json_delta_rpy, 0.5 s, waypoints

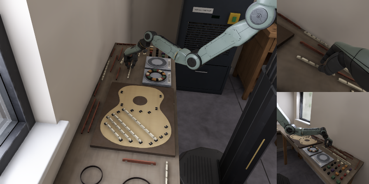R 698 -309 44, 0 0 -100, 100 -6 0, 1, tips 20 41 149, 21 71 150, 8 52 90, -13 48 80. Base. Camera 450 1018 865, 10 -78 -61, -98 -17 5

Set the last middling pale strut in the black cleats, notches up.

{"arm": {"position": {"x": 0.0, "y": 0.5, "z": -25.6}, "rotation": {"roll": -0.1, "pitch": 0.6, "yaw": -0.3}, "thumb": {"thumb_x": 0.1, "thumb_y": 0.0, "thumb_z": 0.0}, "index": {"index_x": 0.0, "index_y": 0.2, "index_z": 0.1}, "middle": {"middle_x": 0.0, "middle_y": 0.0, "middle_z": 0.1}, "ring": {"ring_x": 0.0, "ring_y": 0.2, "ring_z": 0.8}}, "base": {"forward": -0.1, "left": 0.0, "turn_left": 0.0}}
